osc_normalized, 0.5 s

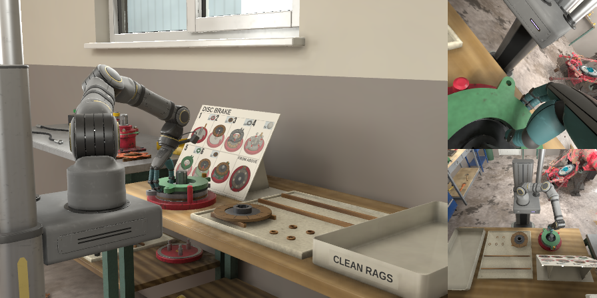R 416 257 60, 22 2 -98, -97 -9 -22, 37, tips 13 17 104, 20 69 106, 6 66 106. Base. Camera -529 -1175 460, 63 76 -17, 77 -63 0

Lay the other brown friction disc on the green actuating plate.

[-0.023, -0.004, -0.004, 0.000, 0.000, 0.000, -0.15, 0.000, -0.023, 0.001, -0.002, -0.001, 0.000, -0.004, 0.024, 0.005, 0.000, 0.000, 0.000]
